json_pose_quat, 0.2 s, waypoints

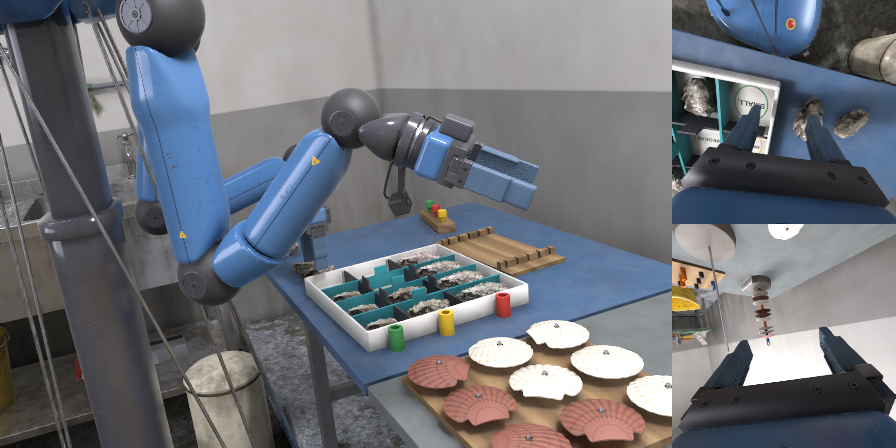R 459 -452 327, 77 -47 -43, 52 85 0, 94. L 296 191 70, 0 -1 -100, -17 99 -1, 63. Base. Camera 104 -1100 501, 18 95 -26, 97 -22 -13
{"right": {"position": [0.459, -0.452, 0.327], "rotation": [0.516, 0.230, 0.812, -0.145], "gripper": 0.094}, "left": {"position": [0.296, 0.191, 0.070], "rotation": [0.000, -0.084, 0.996, -0.004], "gripper": 0.063}, "base": [0.000, 0.000, 0.000]}

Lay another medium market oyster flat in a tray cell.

{"right": {"rotation": [0.515, 0.231, 0.812, -0.145]}, "left": {"position": [0.286, 0.227, 0.068], "rotation": [-0.001, -0.088, 0.996, 0.003]}}
